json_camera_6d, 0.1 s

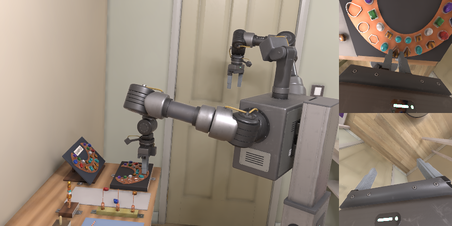R 367 -155 1970, -7 97 23, -62 14 -77, 110. L -111 257 1569, -7 97 24, 19 -22 96, 17. Base. Camera 670, 7 -97 -23
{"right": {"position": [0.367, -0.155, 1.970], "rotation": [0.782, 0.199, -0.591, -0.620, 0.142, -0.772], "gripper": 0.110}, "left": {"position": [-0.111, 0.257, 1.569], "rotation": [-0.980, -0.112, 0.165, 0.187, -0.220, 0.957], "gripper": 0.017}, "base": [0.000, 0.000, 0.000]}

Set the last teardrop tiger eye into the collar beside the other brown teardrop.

{"right": {"position": [0.367, -0.155, 1.971], "rotation": [0.782, 0.199, -0.591, -0.620, 0.142, -0.772], "gripper": 0.110}, "left": {"position": [-0.111, 0.262, 1.570], "rotation": [-0.983, -0.108, 0.149, 0.170, -0.222, 0.960], "gripper": 0.000}, "base": [0.000, 0.000, 0.000]}
